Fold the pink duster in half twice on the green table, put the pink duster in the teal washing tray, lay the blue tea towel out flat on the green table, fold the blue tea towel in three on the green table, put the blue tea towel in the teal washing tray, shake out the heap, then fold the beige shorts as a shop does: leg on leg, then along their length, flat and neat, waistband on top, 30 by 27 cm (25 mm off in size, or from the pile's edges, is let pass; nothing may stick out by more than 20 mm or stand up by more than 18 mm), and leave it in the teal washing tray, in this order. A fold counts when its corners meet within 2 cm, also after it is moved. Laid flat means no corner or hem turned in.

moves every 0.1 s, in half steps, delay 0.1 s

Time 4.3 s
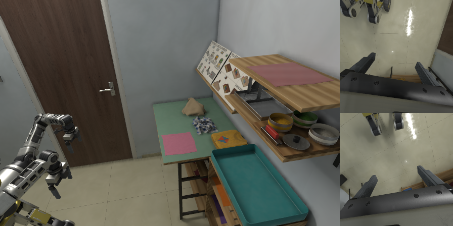C532 R353714410500600500506500600110e322671346 L330720499500600500506500600110e268684530

hold
R500496500 L500496500
R500486500e500486500 L500486500e500486500
R500472500e500470500 L500472500e500472500
R500460500e500460500 L500460500e500460500
R500452500e499456503 L500452500e499454498
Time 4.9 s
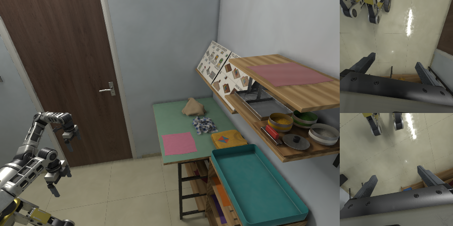C532 R353709410500600500506500600110e322668346 L330716499500600500506500600110e268681529

R500450500e499456503 L500450500e499452498
R500456500e500458500 L500456500e500456500
R500458500e500458500 L500458500e500458500
R500458500e500458500 L500458500e500458500
R500458500e500458500 L500460500e500460500
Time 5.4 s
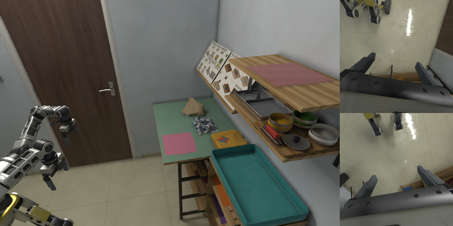C532 R353696410500600500506500600110e322656347 L330703499500600500506500600110e267669529

R500458500e500458500 L500458500e500458500
R500458500e500458500 L500458500e500458500
R500460500e500458500 L500460500e500458500
R500462500e500460500 L500462500e500460500
R500462500e500462500 L500462500e500462500
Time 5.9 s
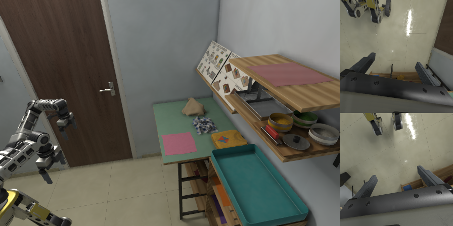C532 R353685410500600500506500600110e322644347 L330691499500600500506500600110e267657529

R500466500e502464499 L500466500e501466502
R500478500e503468497 L500478500e502474504
R500492500 L500492500
hold
hold
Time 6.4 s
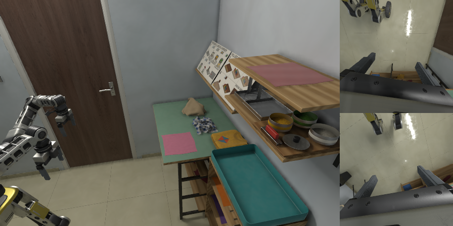C532 R353679410500600500506500600110e322636346 L330686499500600500506500600110e268649530

hold
hold
hold
B502500504
B506500511
B511500519
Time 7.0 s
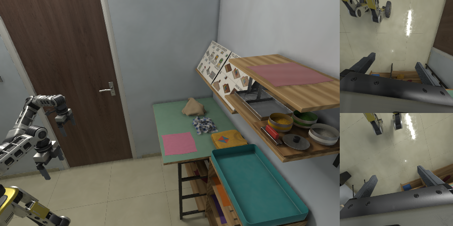C532 R353679411500600500505500600110e323636346 L330685499500600500505500600110e267649530

B516500527
L500500500 B519501534
R501500502 B523501540
L499500503 B526501547
B530501553
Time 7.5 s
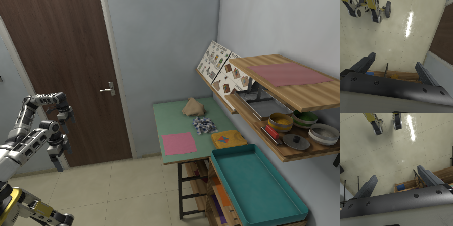C532 R362679424500600500493500600110e338636355 L328685508500600500493500600110e263649530

B533502559
B536502564
B538503568
L498500501 B541503572
R499500503 B543503575
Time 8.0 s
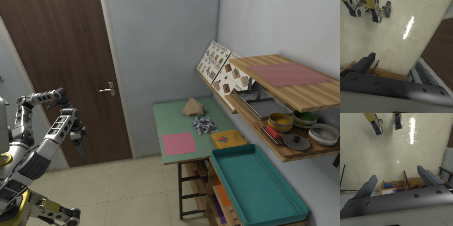C532 R374679451500600500469500595110e366636377 L320685525500600500469500595110e252650531

B544503578
B545503580
B545503582
B546504583
B546504583
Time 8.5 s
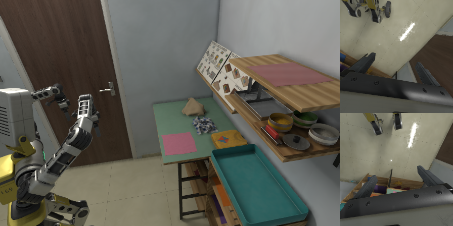C532 R379679488500600500442500581110e394636414 L306685542500600500442500581110e239650527

B546504581
B545503580
B544503578
B542503576
B541503572
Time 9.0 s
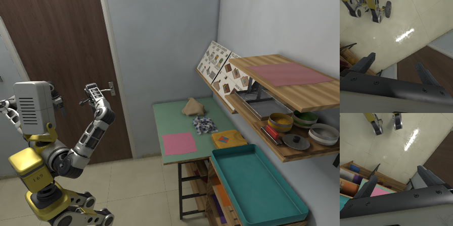C532 R373679525500600500420500560110e409636460 L287685555500600500420500560110e228650520

B538502568
B535502563
B533502558
L500500500 B530501553
R502500499 B526501547
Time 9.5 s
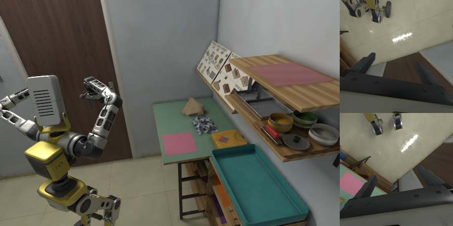C532 R360679553500600500408500539110e411636499 L269685560500600500408500538110e220650512

B522501540
B519501533
R500500500 B515500526
L502500499 B510500518
B506500511
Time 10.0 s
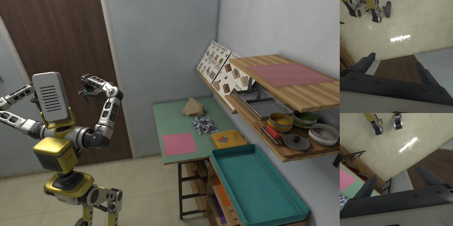C532 R351679566500600500403500526110e408636522 L260685561500600500403500526110e217650506

L502498499
L501500502 B504500496
R502500499 B508500486
B515500478
B521499470
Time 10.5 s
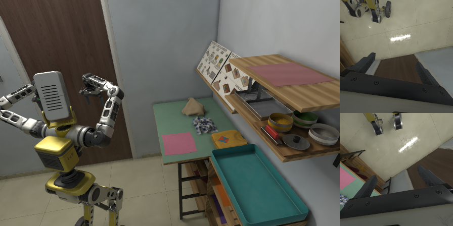C532 R353679568500600500404500527110e409636525 L262685565500600500404500527110e218649509

B526499461
R503500501 L503500503 B530499453
R503500501 B535498447
B540498441
B543497435
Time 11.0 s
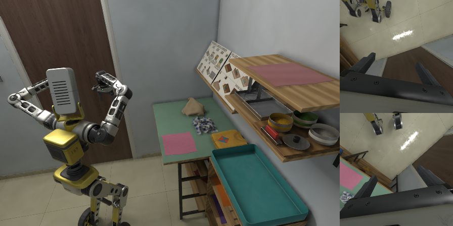C532 R376678579500600500410500543110e422636526 L285685592500600500410500543110e231649541

B546497430
R502500499 B549497426
B551497423
L503500501 B552496420
B553495419
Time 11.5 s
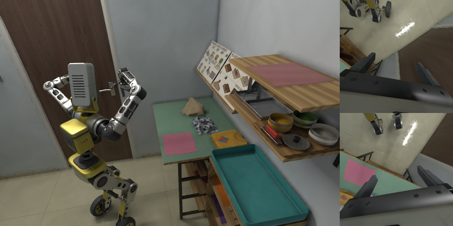C532 R415679588500600500425500567110e444636525 L332686625500600500425500566110e265649590

R501500497 B553496419
B553496419
B552496421
B550496424
B548497427
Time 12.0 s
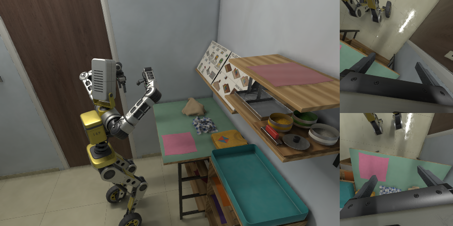C532 R460679585500600500449500586110e468636515 L392685645500600500449500586110e317649633

B545497431
B542498436
B538498442
L497500499 B534498448
B529499456
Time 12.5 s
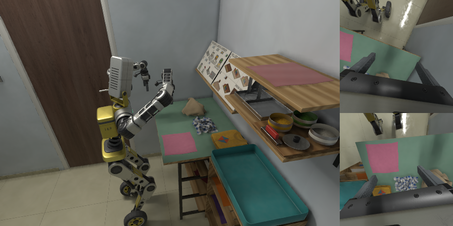C532 R494679572500600500472500596110e485636502 L443685647500600500472500596110e369649654

B524499464
B519500472
R498498501 L498498501 B513500480
B507500488
R497500503 L496500502
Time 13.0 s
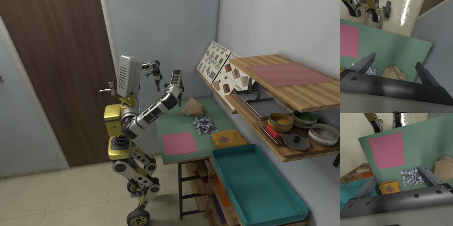C532 R508679564500600500483500599110e492636494 L466685644500600500483500599110e397649660

L496500500
R498500501
hold
hold
hold
hold
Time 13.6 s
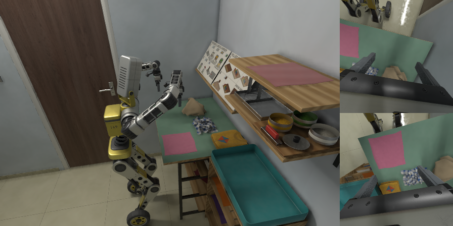C532 R508679564500600500483500599110e492636494 L466685644500600500483500599110e398649660

R498500501
R496502506503502503500
R490506513507502506500
R484508518511504510500
R478510525516506513500e505506491
R472510532521508517500e507506491
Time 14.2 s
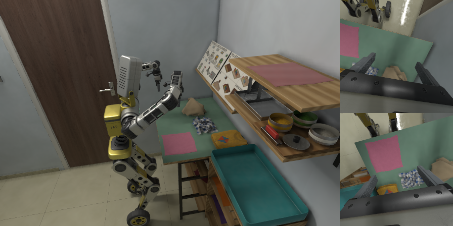C532 R505680567494600507486493599110e493638494 L466685644500600500483500599110e398649660

R467506538522510521500e509512490
R460504544526514526500e510516489
R453500549529516531500e512518488
R450492550531520537500e515520485
R449482553532524543500e516524482
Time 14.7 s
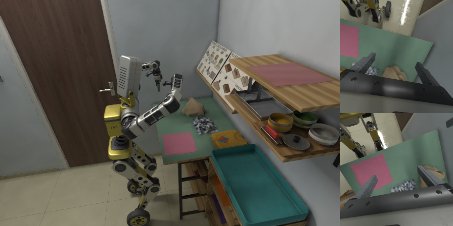C532 R494681578474591532503468595110e496641491 L466685644500600500483500599110e398649660

R449474553532528549500e515526480
R452462551530530554500e515528480
R458450549531534561500e515530478
R470442546527538567500e514532477
R483438542523540573500e514534477
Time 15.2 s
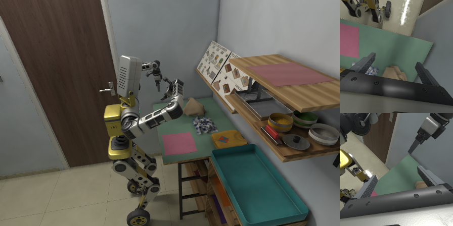C532 R481671593450556566550456575110e500648486 L466685644500600500483500599110e398649660

R500434535521542578500e516538476
R516434528519544583500e514538472
R537440521514546588500
R556454513509546590500
R570472505504546594500
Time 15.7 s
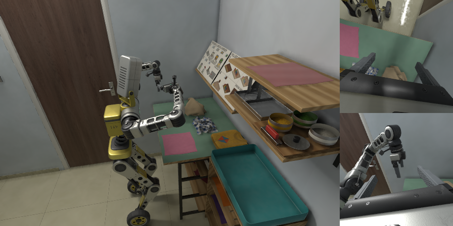C532 R486654600461506592592506539110e503657479 L466685644500600500483500599110e398649660

R579492496500546596500
R586514487497548597500
R588540477492548597500
R582566469489546596500e501540471
R572588460486546593500e500548476
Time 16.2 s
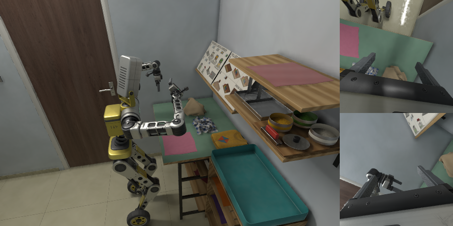C532 R508658597508494599557582500110e505667471 L466685644500600500483500599110e398649660

R559606450481546591500e498542475
R542618440479546588500e495534474
R521628432475544583500e495534474
R502632425471542578500e493532475
R484630418468540573500e491530475
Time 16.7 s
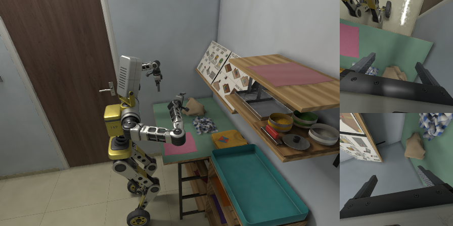C532 R519689581539534585472593476110e504679464 L466685644500600500483500599110e398649660

R468622411465540565500e491528475
R458612407463536560500e490526478
R448600405462532553500e489526481
R441586404462530547500e490520482
R438572407461528541500e493516483
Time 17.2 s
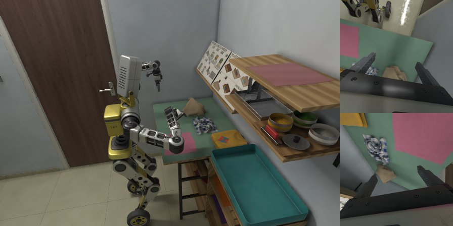C532 R508720556530579553418550471110e501687457 L466685644500600500483500599110e398649660

R439558411461524536500e494516485
R443546414463518531500e492514486
R448534420467516525500e491514484
R454524429469514520500e493514490
R460518439473510518500e494510492
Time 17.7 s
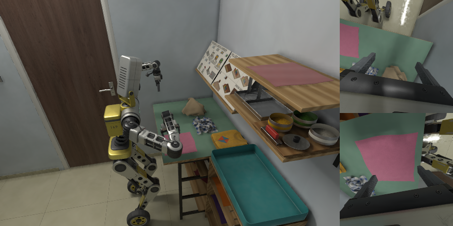C532 R492733532510598519403515479110e498692452 L466685644500600500483500599110e398649660

R467512449478506514500e494510492
R474508459482506510500e495510493
R482506469485504506500
R489504481489502505500
R494500492
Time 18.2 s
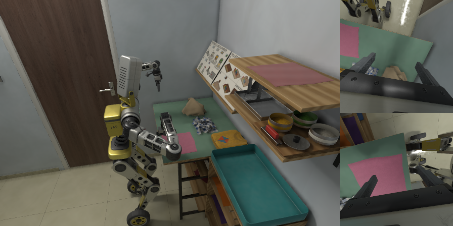C532 R484736520501600501401501483110e497694450 L466685644500600500483500599110e398649660

hold
R500500500
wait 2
L500502500
L500506500
L499514503496502500500
L499526503494504501500
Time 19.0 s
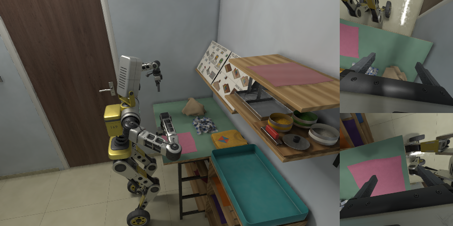C532 R484736520500600500401500484110e497694450 L466686644500600500483500599110e398650660

L499538503492506501500
L501548497489508500500
L505558491487512501500
L510568483486516502500e514562518
L513574470486522502500e525572517
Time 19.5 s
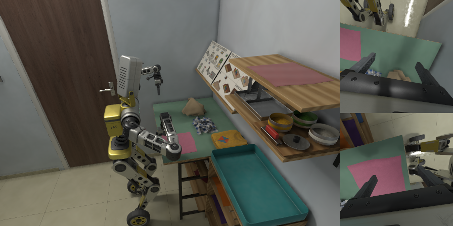C532 R484736520500600500401500484110e497694450 L466697644499600491490509599110e399662665

L519576454485526500500e538580516
L525574441485532500500e549586513
L527572427487538499500e561582506
L530566413489544496500e571574498
L529556402493548494500e583566490
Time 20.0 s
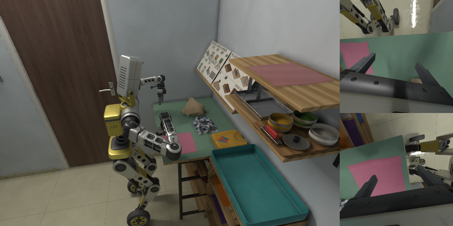C532 R484736520500600500401500484110e497694450 L472718630494597478517523596110e410683668

L526550395495552493500e591556483
L522540395499556492500e593544477
L516532395500556491500e596532469
L510524398503556488500e595520463
L503520407507556486500e591510458
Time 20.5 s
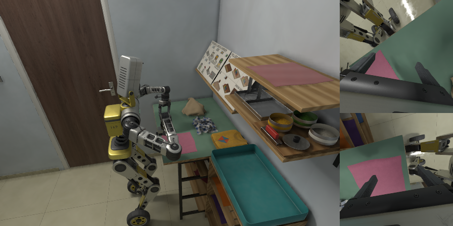C532 R484736520500600500401500484110e497694450 L478730602489597480563523575110e436698662

L497516418510554487500e584500457
L493512429510548487500e575492457
L492510440510544487500e565488459
L492508451509538490500e554486464
L493506464509532492500e545484467
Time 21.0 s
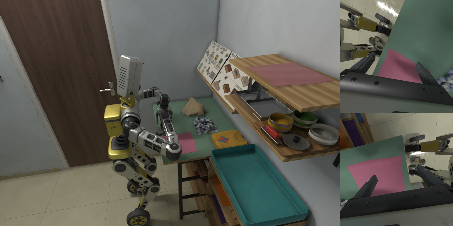C532 R484736520500600500401500484110e497694450 L477735580494600493593508537110e458697650

L493506475508526492500e532488473
L495504483506518493500e523490482
L496502491503510497500e512494488
Le504498494
L500500500
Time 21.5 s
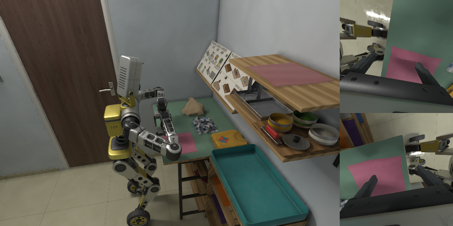C532 R484736520500600500401500484110e497694450 L476736574500600500599500516110e466694644

hold
hold
R501512497500500500486 L501512497500500500486
R502528495500500500460 L503528497500500500460
R501544493500500500469 L505542496500500500472
R503554492500500500469 L506552498500498500469
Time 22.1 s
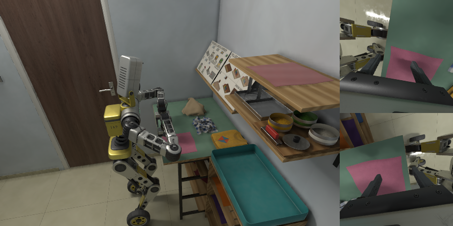C532 R484739519500600500401500484070e496695449 L476739573500600500599500516069e466696644

R501558493 L503560497
R501558493500500500494 L503560497500500500494
R501560497 L502558499
R500558500 L500556500
R500544500 L500544500
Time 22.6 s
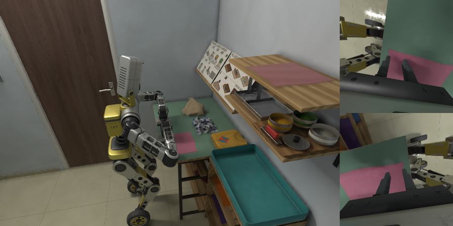C532 R484755517500600500401500484033e492703446 L477755572500600500599500517033e464704643

R500528500 L500530500
L500514500
R500502500
R500500500
hold
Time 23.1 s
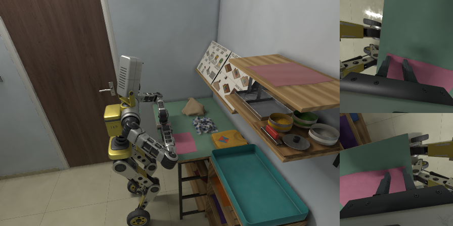C532 R484762518500600500401500484033e490706446 L477762572500600500599500517033e462707643

hold
R500502500 L500502500
hold
R500504500 L500504500
hold
L500502500
R500502500 L500502500
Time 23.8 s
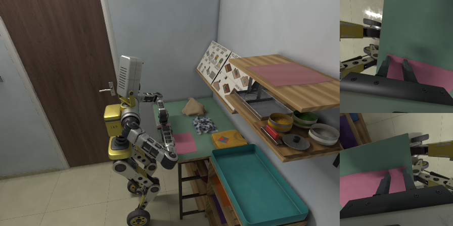C532 R484762518500600500401500484033e490706446 L477762572500600500599500517033e462707643

R500504500 L500504500
L500504500
R500502500 L500504500
R500502500500500500495 L500504500500500500494
R500504500 L500506500
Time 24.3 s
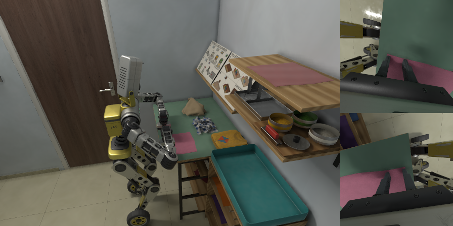C532 R484763518500600500401500484033e490706446 L477763572500600500599500517033e462708643

hold
R500504500 L500504500
R500504500500500500495 L500504500498500501496
hold
R500504500501500502496 L500504500500500500496
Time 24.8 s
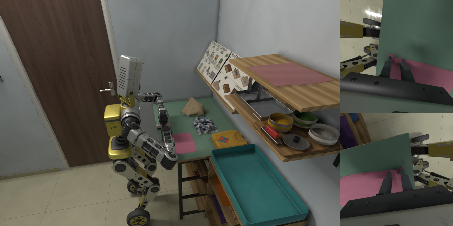C532 R484763518500600500401500484024e490706446 L477763572500600500599500517024e461708643

hold
R500502500500500500496 L498504501500500500495
hold
R500504500500500500495 L498506501500500500496
hold
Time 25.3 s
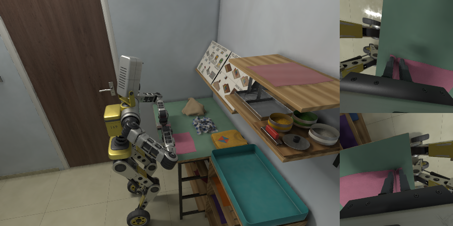C532 R484763518500600500401500484012e490706446 L477763572501600499599500516012e461708643

R499504498500500500497 L501504502501500502497
hold
L501506502500500500497
hold
L501506502500500500506
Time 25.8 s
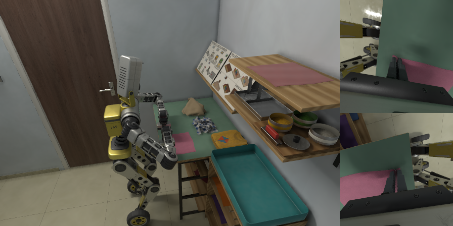C532 R484763518500600500401500483008e490706445 L477763572500600499599500516003e461708643

hold
R500504500499502503497 L498504501501500502497
hold
R499506498500500500504 L501506502500498500504
hold
